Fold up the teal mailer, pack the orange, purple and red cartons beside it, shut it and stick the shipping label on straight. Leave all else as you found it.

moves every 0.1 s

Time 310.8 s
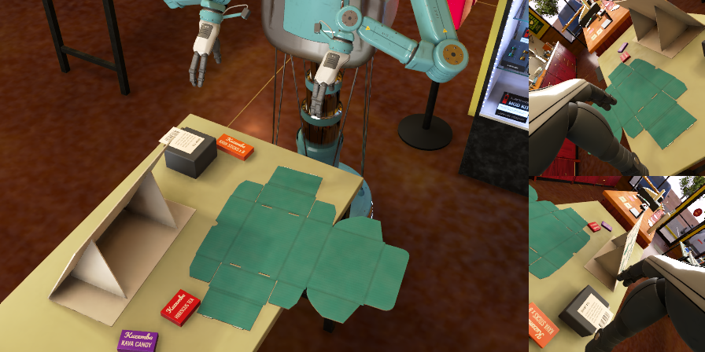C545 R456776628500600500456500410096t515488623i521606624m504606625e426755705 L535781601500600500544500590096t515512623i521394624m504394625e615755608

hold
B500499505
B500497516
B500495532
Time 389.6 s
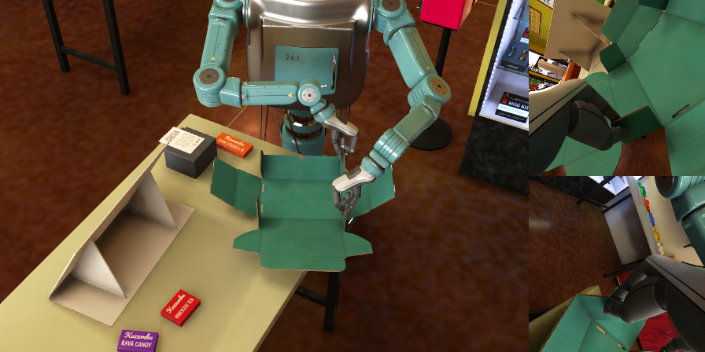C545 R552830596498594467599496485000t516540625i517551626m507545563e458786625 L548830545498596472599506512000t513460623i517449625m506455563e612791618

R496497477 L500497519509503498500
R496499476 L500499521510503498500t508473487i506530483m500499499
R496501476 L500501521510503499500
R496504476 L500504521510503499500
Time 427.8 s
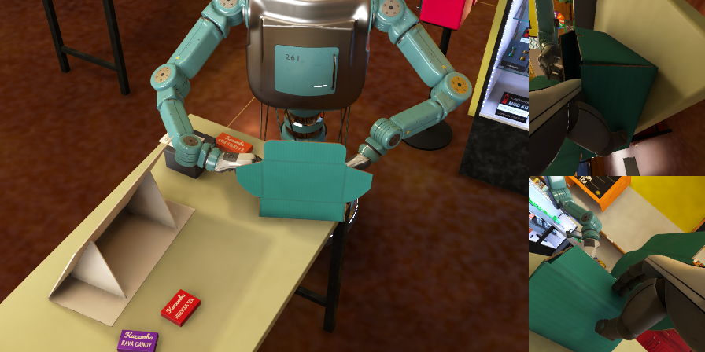C545 R494827568559579485577439482050t515514624i521580625m504579625e426799644 L550842564494576436600500491008t513463621i520442623m503438625e633802635

R508504499497490514500
R506505501496492516500i500499500m500501501 Lt500494499i500501500
R506506501496493517500
R506506501496496518500
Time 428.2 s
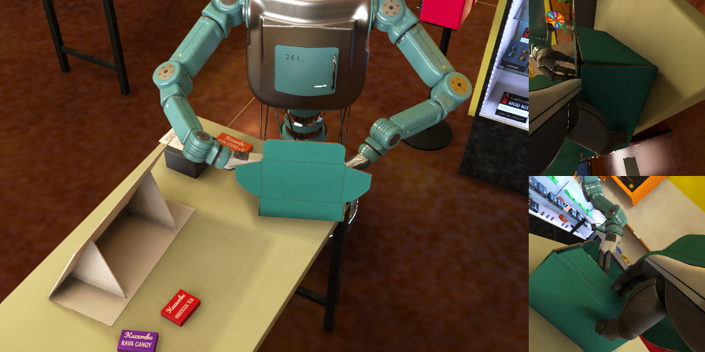C545 R496829568541590486591458495051t515514624i521580625m504580625e428793639 L550842564494576436600500491007t513462621i520441624m503438625e633802635

R506507500496500519500m500500501 Lt501495498
R505508500496503520500
R504508500496503518500i500499501e499481494
R502506500498502511500m500500499 Li500502500
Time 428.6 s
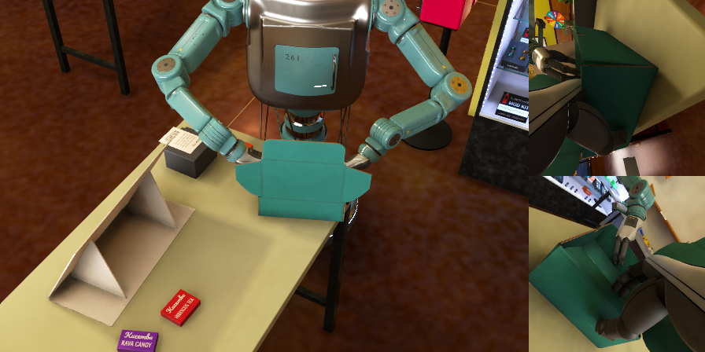C545 R497832568516597480598483494051t515514624i521580625m504580626e428786636 L550842564494576436600500491007t513462621i520441624m503438625e633802635

hold
R500502499500500501500
hold
R501502499500500501500t500503500m500498500
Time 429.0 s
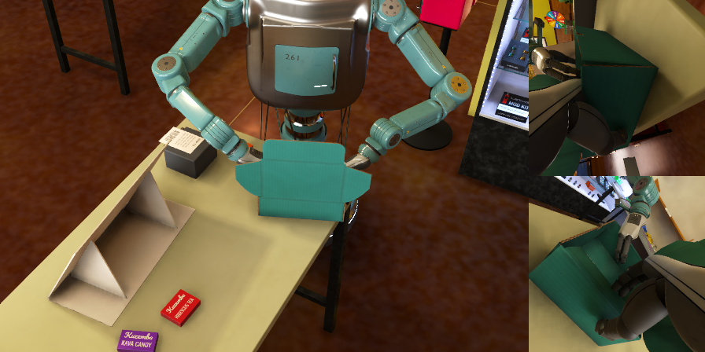C545 R497832568514597479599485494050t515514624i521579626m504580625e428784636 L550842564494576436600500491007t513462621i520441624m503438625e633802635

R501506501497502504500t500505500m500496500
R502510503493503508500m500496500
R502513503491504512500t500499500m500496500
R503514502490504513500m500496500
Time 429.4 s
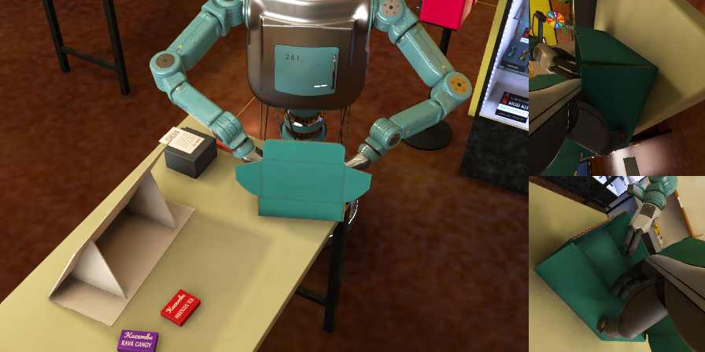C545 R497836569500595469599497490046t515516624i521579626m504575625e427782636 L550842564494576436600500491007t513462621i520441624m503438625e633802635

R502513501490504511500t500501500i500498499m500501500
R500510501489503508500t500508499i500494499m500499500 Lt501496499
R499508500490502506500 Li501502499
R499507500491501505500
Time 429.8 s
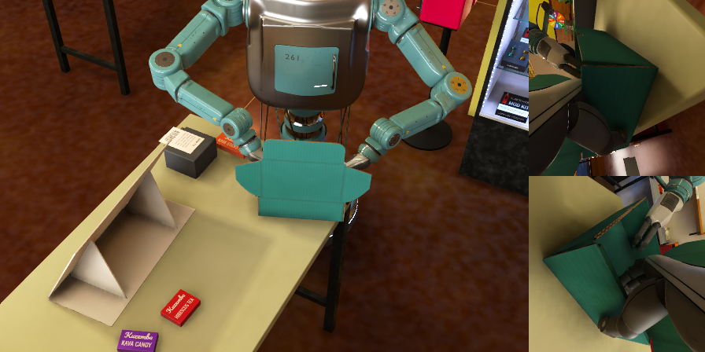C545 R497839569488589456599506486040t514519624i521575625m504574625e426781637 L550842564494576436600500491007t513462621i521441624m503438625e633802635

R499507500492501504500t501507500i500496500m500498500
R499506500493501503500t502508500i500496500m500498500e498502502
R499505500495501502500t502509499i500495500m500497500e498501501 Li499502499
R499504500497501501500t502510498i500494499m500496499 Lt501496498
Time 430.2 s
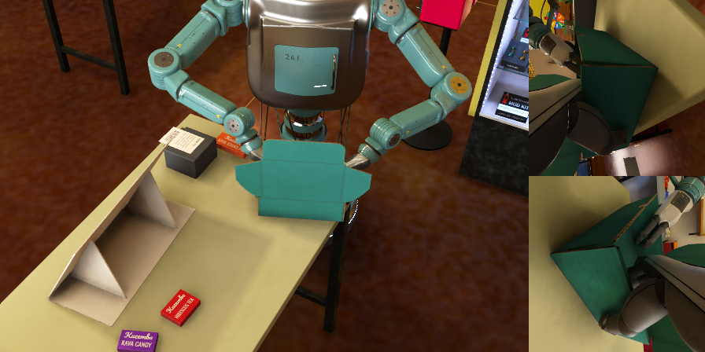C545 R496840569484584448598509484034t514522624i521571625m504571625e424781638 L550842564494576436600500491007t513462621i521441624m503438625e633802635

Rt502511498
Ri499494499 Li500501500
Rt503511498m500499500
Rt503512498i499494499m500499500
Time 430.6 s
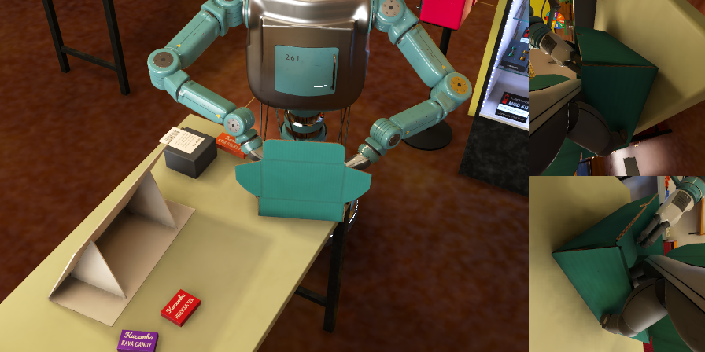C545 R496840569483584448598509483030t514524624i521569625m504569624e424782638 L550842564494576436600500491008t513462621i521441624m503438625e633802635

Rt503513497i500494499
R500503500t503514497m500498500 Lt501495499
R499503500t503514497i500494499
R499502500t503517496i500491498m500495499
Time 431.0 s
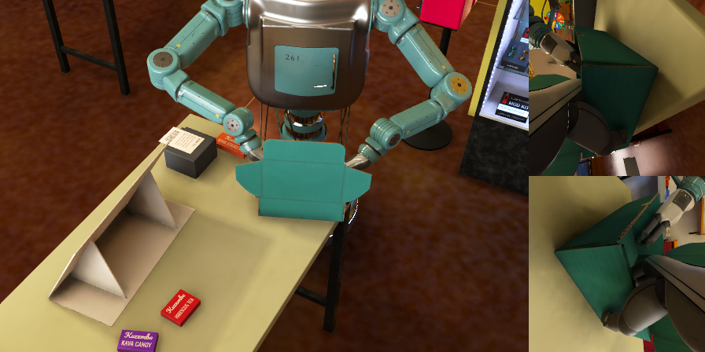C545 R495840569483583448598509483025t514527623i521568625m504567624e424782638 L550842564494576436600500491007t513462621i521441624m503438625e633802635

R499502500t504517496i499489497m500495499
R498502500t504518495i499488497m500495499
R498502500t504519494i499487496
R498502500t504519494i500486496m500495499
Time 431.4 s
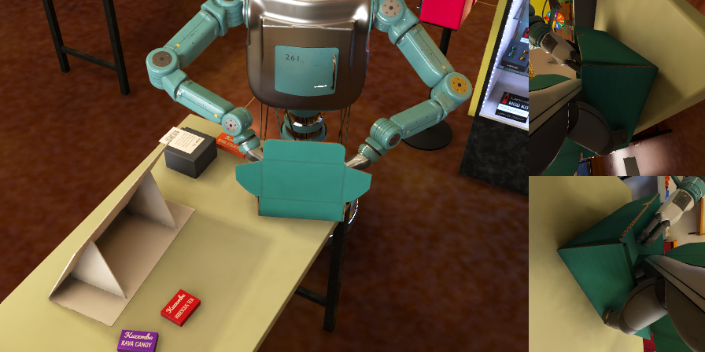C545 R494841569483583447598509483019t514531623i520565624m504564624e423782639 L550842564494576436600500491007t513462621i521441624m503438625e633802635

Rt504519494i500486496m500494499 Li499502500
Rt504519494i500486496
Rt504520494i499487496m500494499
Rt504521493i499488496m500494498
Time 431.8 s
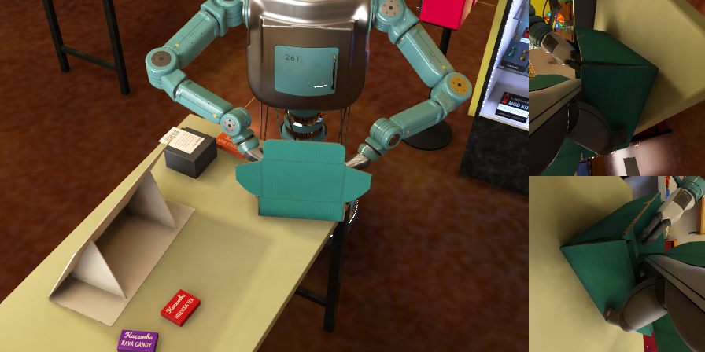C545 R493841569483583447598509483010t514535622i521559623m504560623e422782639 L550842564494576436600500491007t513462621i520441624m503438625e633802635

R502501501500498498500t505522492i499488496m500494498 Li500501499
R498500502498495493500t505523491i500487495m500494497
R495500503497492489500t505522491i500488496m501493498 Lt501495498i501501499
R495500501498494491500t505523490i500487495m501493497
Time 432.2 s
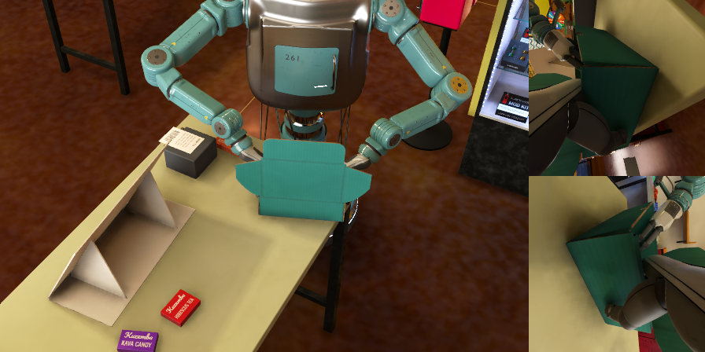C545 R492840570495583444600499490004t515539622i521558624m504558624e419782642 L550842564494576436600500491007t513462621i521441624m503438625e633802635

R497500499t504520492
Rt503513496i499489496m500493497
hold
R500501499499500500500
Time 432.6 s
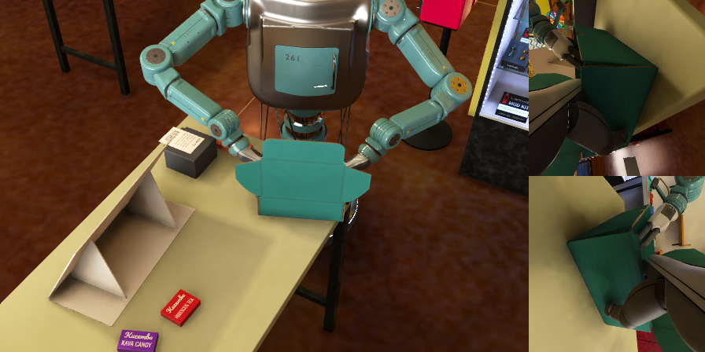C545 R492840570497583444600497491004t515539622i520558624m505558624e418782643 L550842564494576436600500491007t513462621i521441624m503438625e633802635

R499505501495499498500t503515495i500488496m500491497
R499509503491498497500
R499513504492499498500t504518493i500486495m500490496 Li500502500
R500515503496500501500t505521491i499484493m500489494
